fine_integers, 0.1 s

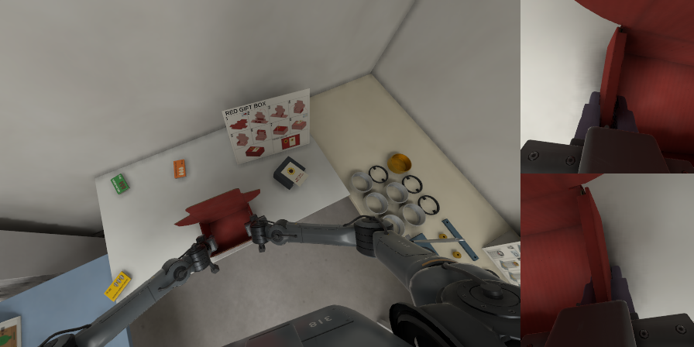R 342 -27 25, 35 4 -93, 10 -99 0, 13. L 321 193 45, 34 0 -94, 9 -100 4, 20. Base. Camera 213 -17 967, 35 -11 -93, -30 -95 0
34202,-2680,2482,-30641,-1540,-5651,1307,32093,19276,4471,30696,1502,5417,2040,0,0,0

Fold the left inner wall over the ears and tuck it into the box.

34288,-2818,2310,-30611,-1542,-5987,640,31998,19579,4272,31089,1416,5414,1040,-1,-11,-1
